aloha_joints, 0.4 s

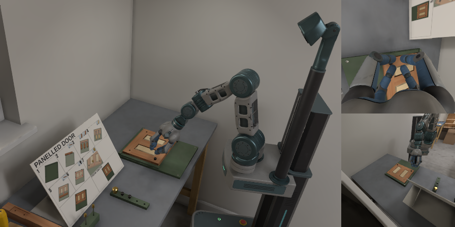R joints -71 100 8 132 -17 12 42, 506 58 923, 51 5 -86, 40 -90 19, 23, tips 0 -21 157, 20 0 158, 0 21 158, -20 0 158. Torso joints 578. Base. Camera 418 1279 1850, 3 -86 -51, -99 -9 10
[-1.246, 1.739, 0.148, 2.307, -0.301, 0.215, 0.740, 0.14, 0.000, -0.021, 0.157, 0.020, 0.000, 0.158, 0.000, 0.021, 0.158, -0.020, 0.000, 0.158, 0.578, 0.000, 0.000, 0.000]

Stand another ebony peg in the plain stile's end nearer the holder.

[-1.341, 1.531, 0.238, 2.191, -0.260, 0.218, 1.031, 0.14, 0.000, -0.021, 0.157, 0.021, 0.000, 0.158, 0.000, 0.021, 0.158, -0.021, 0.000, 0.158, 0.577, 0.000, 0.000, 0.000]
